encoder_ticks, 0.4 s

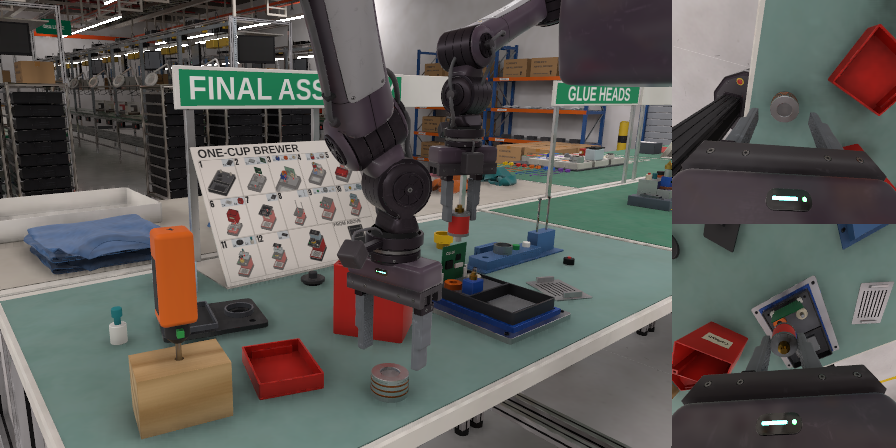R joints 90 8 -113 105 -67 -6 27, 350 13 167, 0 0 -100, -38 -93 0, 37. L joints 75 89 -137 126 -33 -32 30, 186 331 64, 0 -1 -100, 99 17 0, 73. Torso joints 889. Base. Camera -271 778 374, 77 -60 -23, -61 -79 1
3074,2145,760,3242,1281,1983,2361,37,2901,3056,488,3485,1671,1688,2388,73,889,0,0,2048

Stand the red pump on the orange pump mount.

3047,2107,746,3211,1295,1964,2346,28,2902,3055,489,3487,1670,1686,2391,73,889,0,0,2048
